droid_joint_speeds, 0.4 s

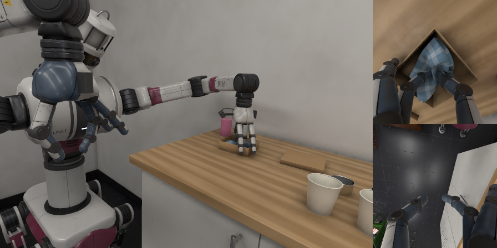R joints 154 32 78 77 -63 -104 -57, 660 -201 164, 0 0 -100, -22 98 0, 29, tips 0 -24 145, 23 103 129, 0 23 146, -23 103 129. L joints 145 61 73 86 -78 -97 -18, 646 434 26, 0 1 -100, -76 65 0, 1, tips 0 10 146, 23 -78 145, 0 -9 148, -23 -87 141. Torso joints 62. Camera 1054 -347 315, -64 72 -25, 74 67 5

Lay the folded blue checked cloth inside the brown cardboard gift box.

[0.00, 0.00, 0.00, 0.00, 0.00, 0.00, 0.00, 0.77, 0.000, 0.000, 0.000, 0.000, 0.000, 0.000, 0.000, 0.000, 0.000, 0.000, 0.000, 0.000, 0.00, 0.00, 0.00, 0.00, 0.00, 0.00, 0.00, 0.69, 0.000, 0.082, 0.006, 0.000, -0.058, -0.038, 0.000, -0.091, 0.011, 0.000, -0.034, -0.026, 0.000]
